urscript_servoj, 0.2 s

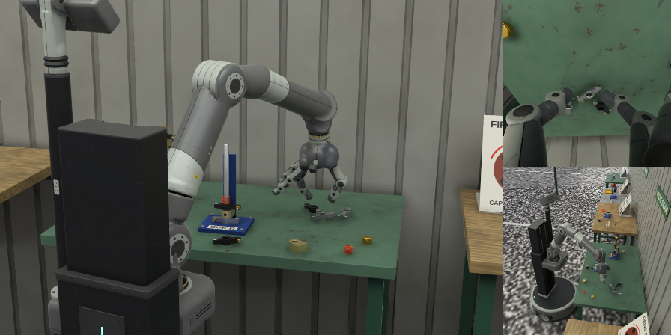R joints 17 25 -1 87 -10 65 -135, 677 -162 104, 24 4 -97, -11 99 1, 45, tips 0 -35 176, 30 125 157, 0 33 178, -30 124 157. Torso joints 540. Base. Camera -1255 -839 757, 87 41 -27, 42 -91 1
servoj([0.2918, 0.4287, -0.0152, 1.5235, -0.1710, 1.1370, -2.3584])
rq_move(180)
set_thumb([0.000, -0.035, 0.176])
set_index([0.030, 0.125, 0.157])
set_middle([0.000, 0.033, 0.178])
set_ring([-0.030, 0.124, 0.157])
set_torso([0.540])
set_base([0.000, 0.000, 0.0000])

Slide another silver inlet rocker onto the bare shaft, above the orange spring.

servoj([0.2786, 0.5802, -0.0288, 1.3265, -0.1882, 1.1629, -2.2944])
set_index([0.030, 0.124, 0.158])
set_base([0.000, 0.000, 0.0005])
